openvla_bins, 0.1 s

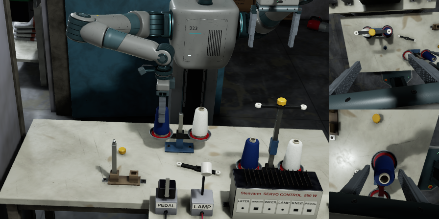R -10 18 1965, -4 86 51, 2 -51 86, 76. L 359 -225 1667, -4 86 51, -100 1 -10, 128. Base. Camera 1169, 4 -86 -50

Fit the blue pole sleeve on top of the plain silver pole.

128 124 126 128 128 128 152 128 128 128 128 128 128 255 128 128 128
